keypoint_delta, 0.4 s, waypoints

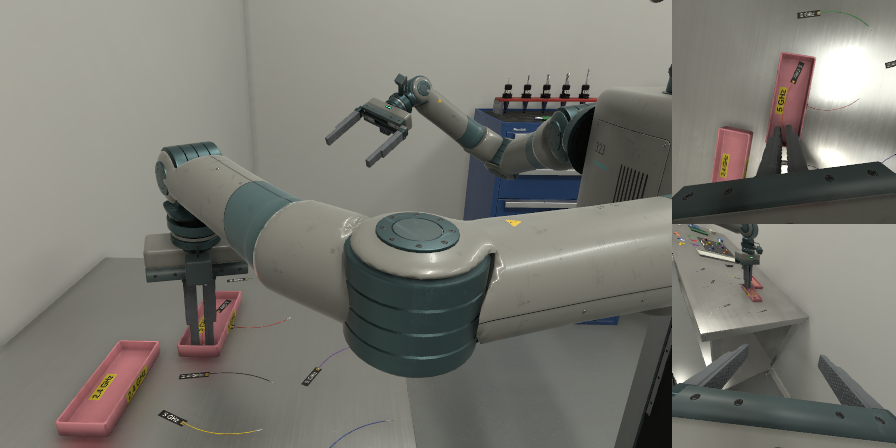R 35 245 1141, -69 49 -54, -70 -25 67, 128. L -198 403 582, -9 99 12, 95 5 30, 8. Camera 425, 0 36 93, 100 0 0

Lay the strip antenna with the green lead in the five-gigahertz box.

R500500500500500500500500500 L509458510505500506491499498
